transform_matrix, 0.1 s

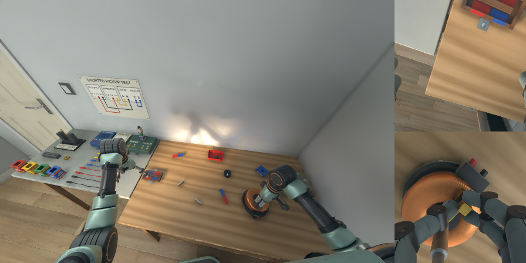R 332 -356 96, -6 6 -100, -35 93 8, 4, tips 0 -11 145, 12 11 146, -12 10 146. L 529 272 158, 0 0 -100, 0 -100 0, 126, tips 0 75 145, 12 -74 147, -12 -74 147. Base. Camera 136 -13 791, 74 -10 -67, -14 -99 0
right matrix: -0.933 -0.354 -0.062 0.332 -0.358 0.932 0.064 -0.356 0.035 0.082 -0.996 0.096; gripper: 0.004; thumb: 0.000 -0.011 0.145; index: 0.012 0.011 0.146; middle: -0.012 0.010 0.146
left matrix: 1.000 0.000 -0.002 0.529 0.000 -1.000 0.000 0.272 -0.002 0.000 -1.000 0.158; gripper: 0.126; thumb: 0.000 0.075 0.145; index: 0.012 -0.074 0.147; middle: -0.012 -0.074 0.147
base: 0.000 0.000 0.000

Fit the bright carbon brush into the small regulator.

right matrix: -0.933 -0.354 -0.061 0.333 -0.357 0.932 0.064 -0.356 0.034 0.081 -0.996 0.096; gripper: 0.000; thumb: 0.000 -0.005 0.143; index: 0.012 0.006 0.145; middle: -0.012 0.006 0.145
left matrix: 1.000 0.000 -0.001 0.530 0.000 -1.000 0.000 0.272 -0.001 0.000 -1.000 0.158
